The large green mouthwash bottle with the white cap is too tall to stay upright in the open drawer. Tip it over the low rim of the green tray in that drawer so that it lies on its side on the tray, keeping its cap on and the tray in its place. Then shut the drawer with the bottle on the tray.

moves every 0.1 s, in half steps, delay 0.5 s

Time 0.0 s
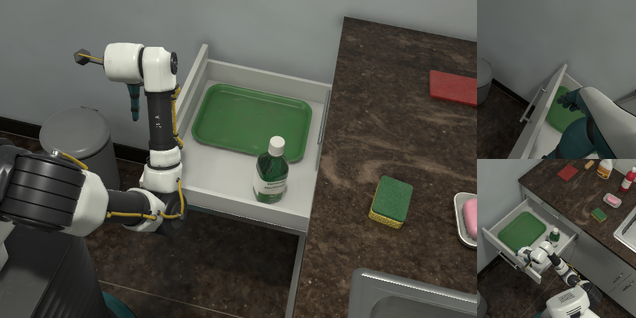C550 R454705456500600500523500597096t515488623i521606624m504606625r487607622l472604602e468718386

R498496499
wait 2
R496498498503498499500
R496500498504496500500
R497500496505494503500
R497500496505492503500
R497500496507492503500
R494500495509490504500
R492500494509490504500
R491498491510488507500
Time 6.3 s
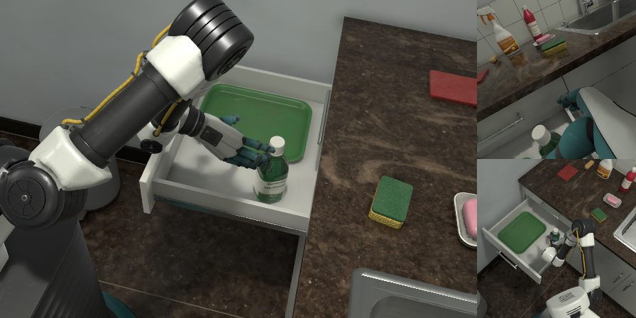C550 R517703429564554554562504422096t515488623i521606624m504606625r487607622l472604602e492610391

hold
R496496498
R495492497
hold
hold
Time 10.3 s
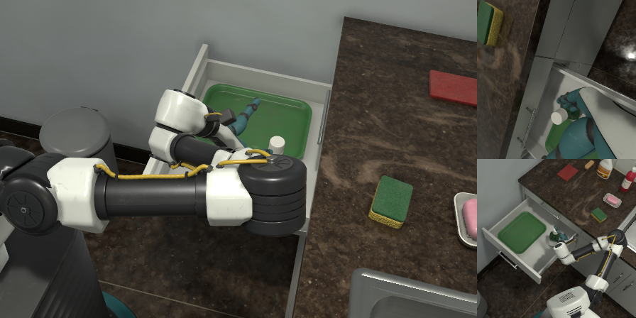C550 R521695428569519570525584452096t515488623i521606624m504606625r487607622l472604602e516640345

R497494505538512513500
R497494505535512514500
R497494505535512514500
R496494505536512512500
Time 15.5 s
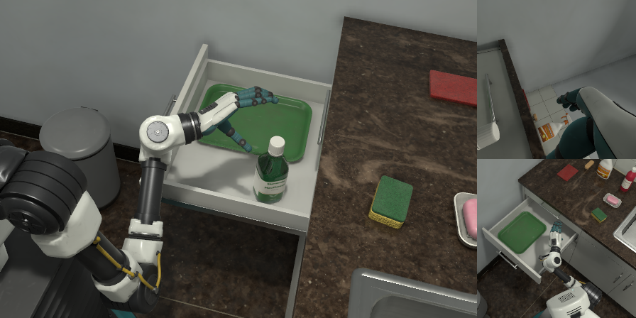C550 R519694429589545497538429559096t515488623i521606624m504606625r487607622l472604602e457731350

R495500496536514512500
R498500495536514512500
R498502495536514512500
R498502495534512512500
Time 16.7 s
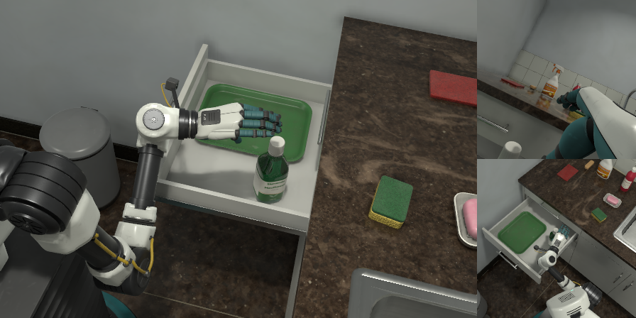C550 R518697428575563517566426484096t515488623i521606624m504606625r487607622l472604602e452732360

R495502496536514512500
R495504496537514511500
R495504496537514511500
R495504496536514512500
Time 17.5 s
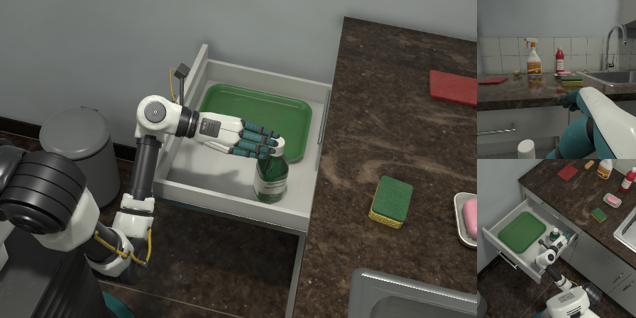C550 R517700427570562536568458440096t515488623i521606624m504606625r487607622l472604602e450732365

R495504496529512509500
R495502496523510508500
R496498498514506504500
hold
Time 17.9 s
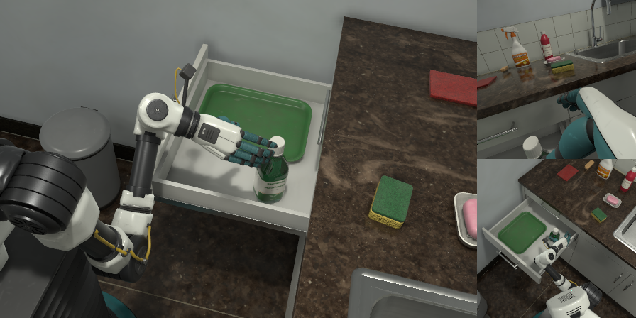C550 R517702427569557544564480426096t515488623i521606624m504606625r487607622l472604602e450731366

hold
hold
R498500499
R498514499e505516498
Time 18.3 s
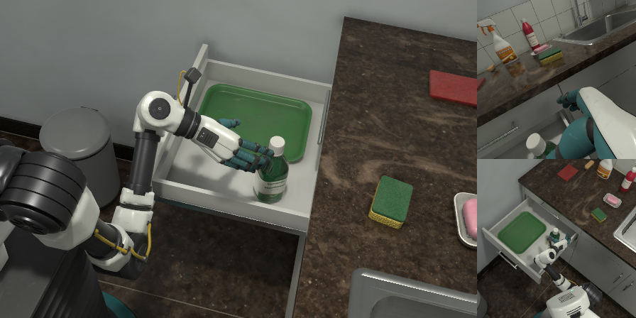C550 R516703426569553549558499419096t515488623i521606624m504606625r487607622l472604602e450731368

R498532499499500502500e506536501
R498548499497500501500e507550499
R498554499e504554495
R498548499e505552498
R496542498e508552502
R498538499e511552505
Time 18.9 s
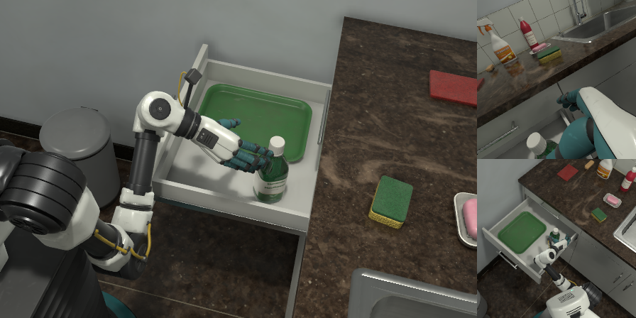C550 R516704426569553549558500418096t515488623i521606624m504606625r487607622l472604602e450732368

R498540499e511552505
R498540499e511552505
R496536498e512552508
R496528498e514552513
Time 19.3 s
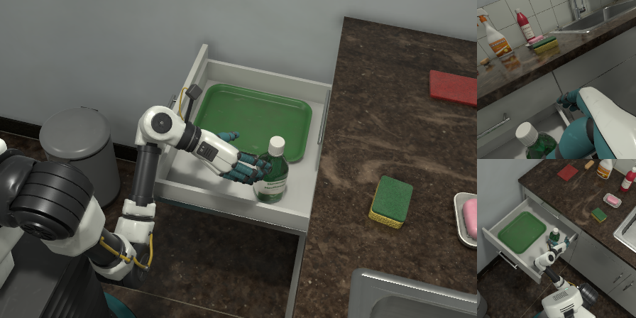C550 R516715426569554548558499418096t515488623i521606624m504606625r487607622l472604602e450742367

R496514498503500499500e518546519
R499500497
hold
hold
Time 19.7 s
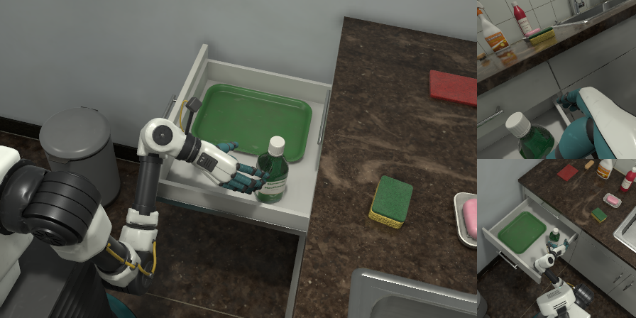C550 R516724426569554549558499419096t515488623i521606624m504606625r487607622l472604602e452753368

hold
hold
R512516512
R527532523
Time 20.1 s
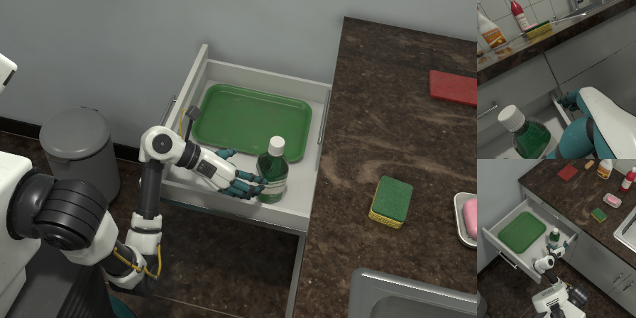C550 R516729426569553549558500419096t515488623i521606624m504606625r487607622l472604602e454762372

R544548534
R553556538499500502500
R551554537
R543544531
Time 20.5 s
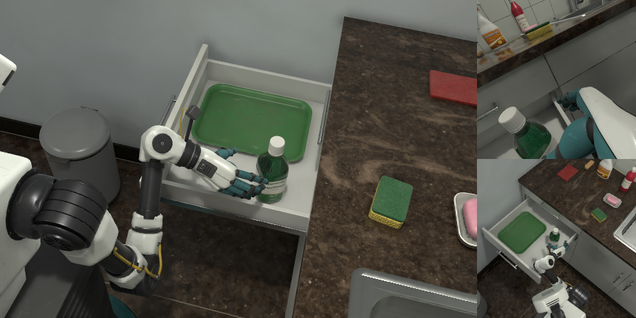C550 R516728426569553549558500418096t515488623i521606624m504606625r487607622l472604602e454761371

R531530523
R522520515
R510508507
hold
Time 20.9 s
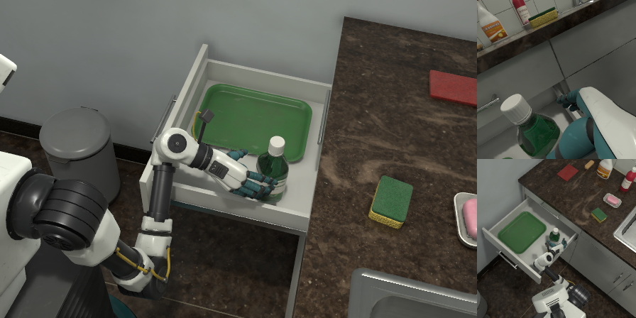C550 R525737433569553549558500418096t515488623i521606624m504606625r487607622l472604602e460760369

hold
hold
R498498499t500511501i500489501m500488500r500488500l500491504
hold
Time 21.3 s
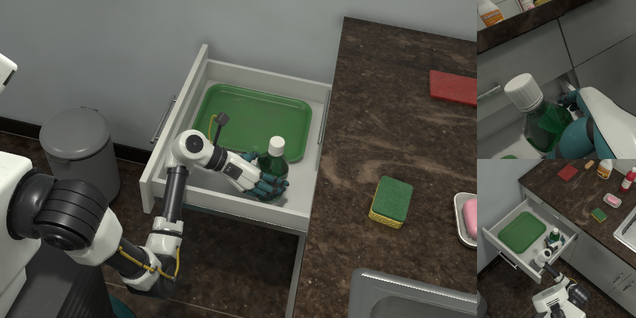C550 R532745438569554549558500418096t515488623i521606624m504606625r487607622l472604602e464759369

Rt500513501i500487500m500488500r500489500l500493503
Rt500512500i500489500m500488500r500488500l501492503
Rt500505500i500494500m500488500r500488500l501489503
Rt500515501i500493501m500499500r500497500l500496502
Rt501531498i499485500m500497499r500500499
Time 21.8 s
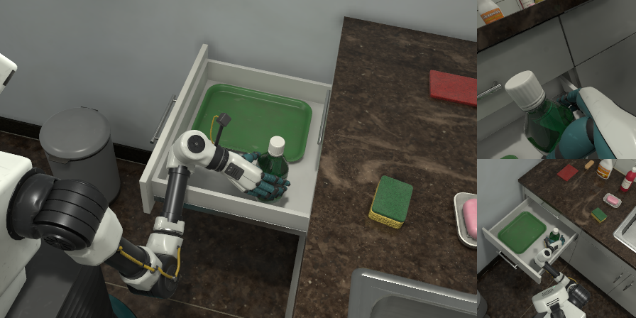C550 R533746438569554549558500418096t515491624i521602625m504603625r488604622l472602604e464759369

Rt503546493i499478499m500493499r500501500
Rt503542494i499476499m500490499r500494500
Rt503541492i500472498m500485498r500492500l500497500
Ri500471498
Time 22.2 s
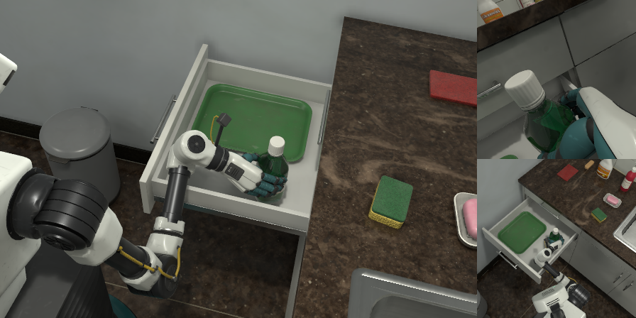C550 R533746438569554549558500418075t515501624i521592625m504589626r488586622l473589608e464759369

hold
R499494502498498499500
R499488506494494499500
R500482515487486500500
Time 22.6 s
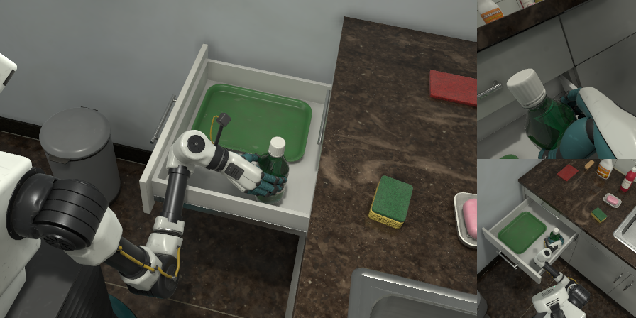C550 R533746438569554549558500418072t515506625i521593625m504591625r487588622l472590609e464759369

R501474522482480500500
R503470528478478501500
R502468529475476502500
R501472531474474503500
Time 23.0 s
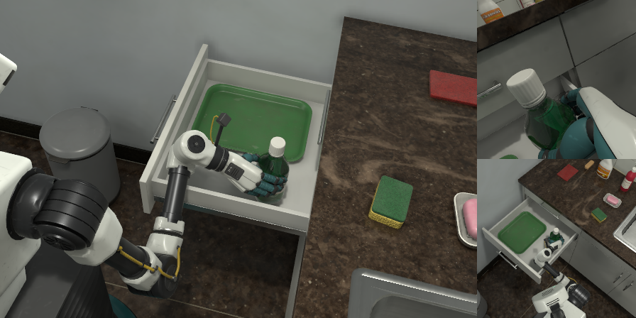C550 R533746438569554549558499419071t516506624i521592625m504591625r487587622l472587609e464759369

R501476531472472503500
R501480531472472503500
R503480532472472503500
R501484531472474503500
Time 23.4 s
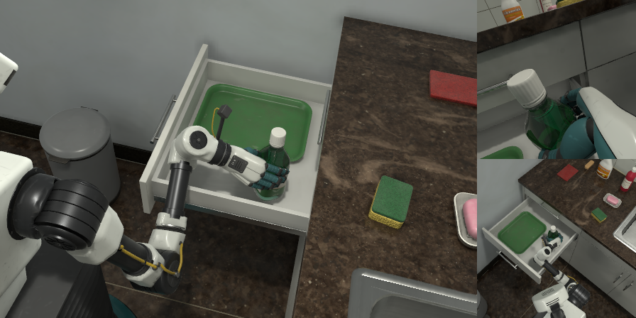C550 R533743443562561550567491427071t515506624i521592625m504591625r487587622l472587609e466758372

R500486533473474501500t502542492r501493500
R500488533473474501500
R500488533472474503500
R500490533472472503500
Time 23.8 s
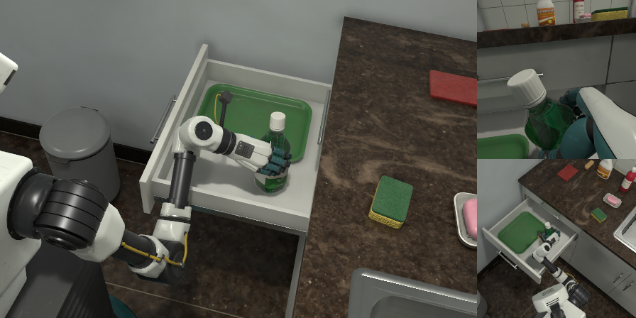C550 R534740449551571547580480444071t515505624i521592625m504591625r487587622l472587609e468755377

R500492533472472503500
R500494533473474501500
R497494534473474501500
R497496534471474500500
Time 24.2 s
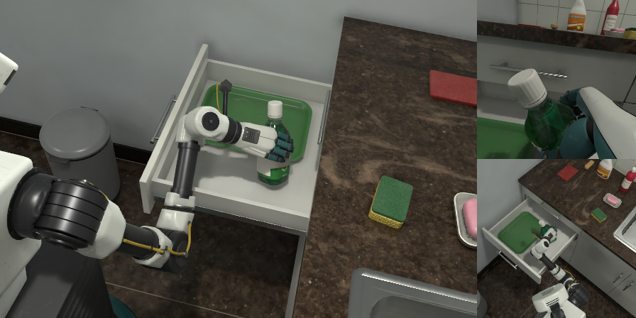C550 R534739456542581541589472464071t515505624i521592625m504591625r487587622l472587609e470753383

R497498534471474500500
R498500537471474500500
R497500536473474501500
R497502536473474501500
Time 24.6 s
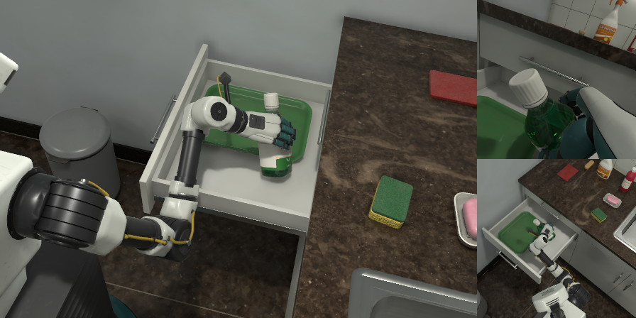C550 R534739463533589531594469488071t515505624i521592625m504590625r487587622l472587609e471750389

R497504536471474500500
R496506538471472500500
R494506537471472500500
R492508536472474498500
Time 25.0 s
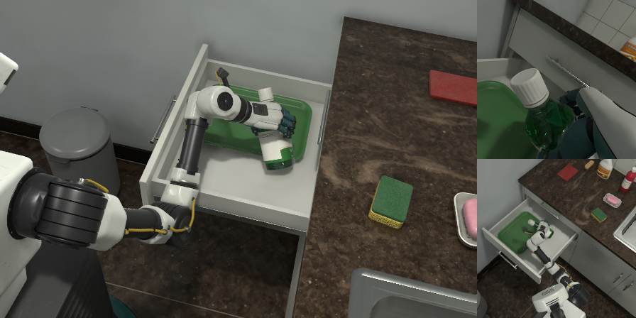C550 R534740470528594518595470512071t515505624i521592625m504590625r487587622l472587609e470746397

R494508537472474498500
R492512536472474498500t500542492i499472498
R492512536472474498500
R492514536472472498500
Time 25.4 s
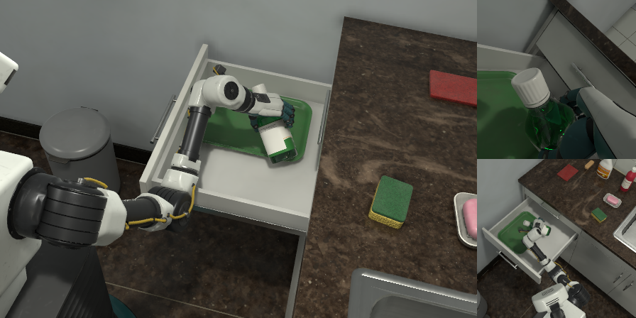C550 R534742477525597504590475535071t516505624i521592625m504590625r487586622l472587609e469742404

R490514535474472499500
R491516533474472499500
R491516533475474497500
R488516534473472496500
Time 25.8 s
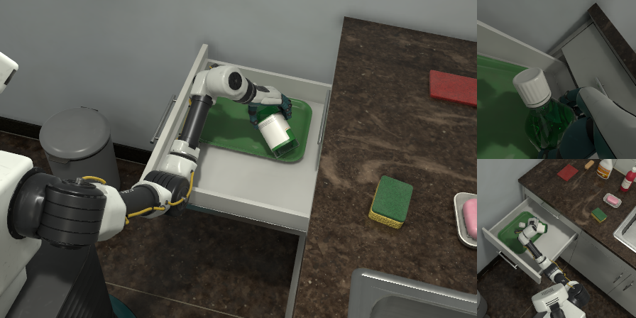C550 R533746485526596489582484555071t516505624i521592625m504590625r487586622l472587609e467737412

R487518532473472496500
R487518532474472499500
R488518530474472499500
R487516527477474498500
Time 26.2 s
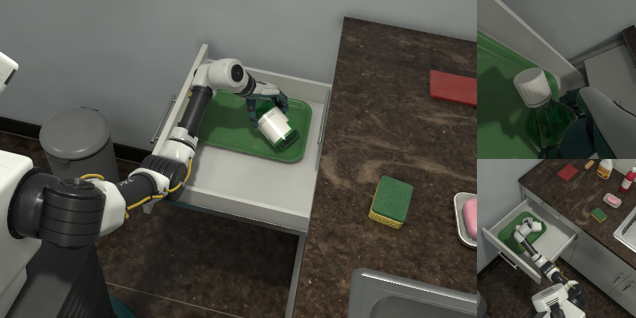C550 R532751491529593476570496572071t516505624i521592625m504590625r487586622l472587609e465731418

R486514520479476497500
R487508514484480497500
R489504508490484498500t499542492m501487499
R494500504494490499500
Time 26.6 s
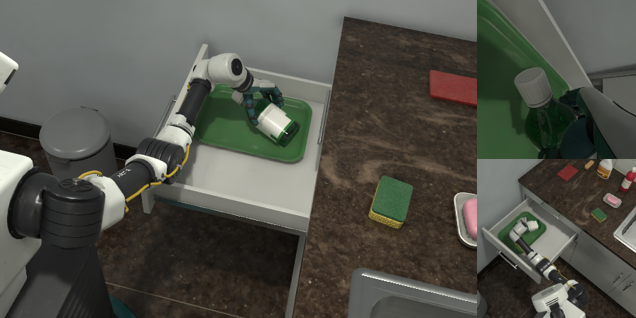C550 R531756498536586465555511583071t516505624i521592625m504590625r487586622l472587609e464723425

R496496500
hold
R495494496
hold
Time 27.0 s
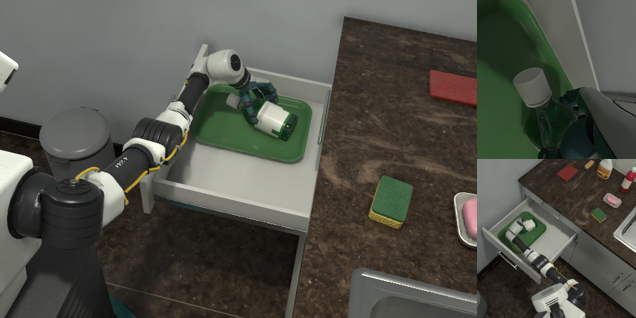C550 R529760503544580459540523589071t516506624i521592625m504590625r487586622l472587609e462713431

hold
hold
R496492494
R495492491
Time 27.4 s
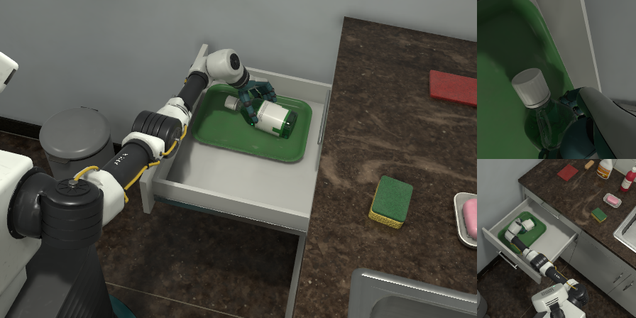C550 R529760504546579458536526589071t515506624i521592625m504590626r487586622l472587609e462710432

hold
R496492494
hold
hold
hold
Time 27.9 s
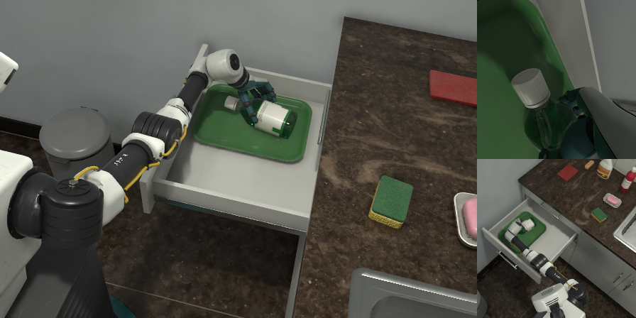C550 R529760504546579459536526590071t515506624i522592625m504590626r487586622l472587609e462711432

R497496496
R497500496
R497504496
R495504496
R495492496
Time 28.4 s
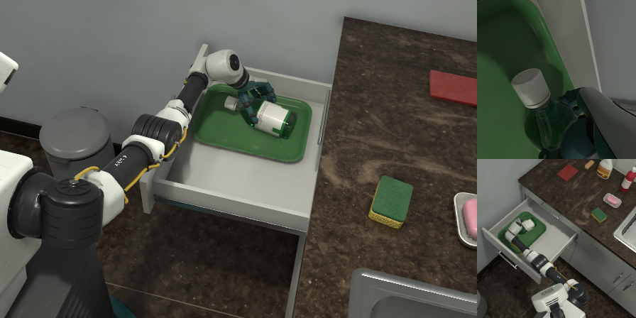C550 R529760503546579459536526589071t515506624i522592625m504591626r488587622l472587609e462712431

hold
hold
hold
Rt502542492i498472498r501493500
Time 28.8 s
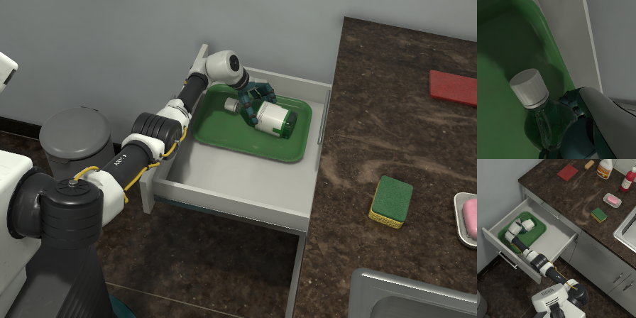C550 R529761504546579459537526589071t514505624i521592625m504590626r487586622l472587609e462711432

hold
R498494495t501534495i499478499m500489499r501495500
Rt500513500i500491501m500496500r500498500
Rt500499500i501501500m500501500r500501500l500501500
Rt499497500i500503500m500503500r500503500l501500500
Rt499496500i500504500m500505500r500505500l500505499
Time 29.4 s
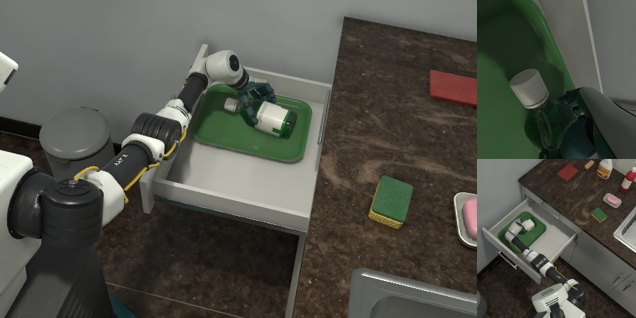C550 R528761504546579459537526589071t514506624i521592625m504590626r488587622l472587609e462711432

Rt500485499i500513499m500515500r500517500l500516494
Rt500484498i500511499m500513500r500517500l499516493
Rt501490498l500510495
hold
hold
